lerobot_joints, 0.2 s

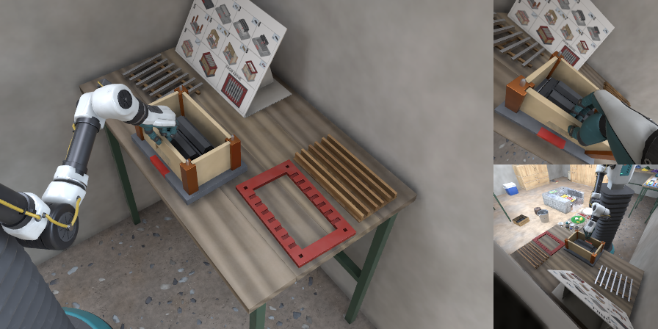R joints 11 11 95 -15 -80 43, 480 -367 119, -1 -2 -100, 73 -69 0, 8, tips 14 35 124, 24 58 125, 6 58 125, -10 43 56, -22 42 51. Torso joints 450. Base. Camera -387 -737 1071, 65 11 -76, 16 -99 0
{"j1.pos": 11.4, "j2.pos": 11.0, "j3.pos": 95.3, "j4.pos": -15.0, "j5.pos": -80.0, "j6.pos": 42.5, "grip.pos": 8, "thumb_x.pos": 14.3, "thumb_y.pos": 35.2, "thumb_z.pos": 124.3, "index_x.pos": 24.1, "index_y.pos": 57.8, "index_z.pos": 125.2, "middle_x.pos": 5.9, "middle_y.pos": 58.2, "middle_z.pos": 125.2, "ring_x.pos": -10.4, "ring_y.pos": 43.1, "ring_z.pos": 56.2, "little_x.pos": -22.0, "little_y.pos": 41.6, "little_z.pos": 50.7, "t1.pos": 450.5, "forward.pos": 0.0, "left.pos": 0.0, "turn_left.pos": 0.0}

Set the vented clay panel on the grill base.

{"j1.pos": 11.3, "j2.pos": 11.0, "j3.pos": 95.2, "j4.pos": -15.0, "j5.pos": -79.8, "j6.pos": 42.6, "grip.pos": 0, "thumb_x.pos": 13.3, "thumb_y.pos": 35.2, "thumb_z.pos": 124.3, "index_x.pos": 24.1, "index_y.pos": 56.8, "index_z.pos": 125.2, "middle_x.pos": 5.9, "middle_y.pos": 57.2, "middle_z.pos": 125.2, "ring_x.pos": -10.7, "ring_y.pos": 42.6, "ring_z.pos": 55.9, "little_x.pos": -21.6, "little_y.pos": 41.6, "little_z.pos": 50.7, "t1.pos": 450.5, "forward.pos": 0.0, "left.pos": 0.1, "turn_left.pos": 0.0}
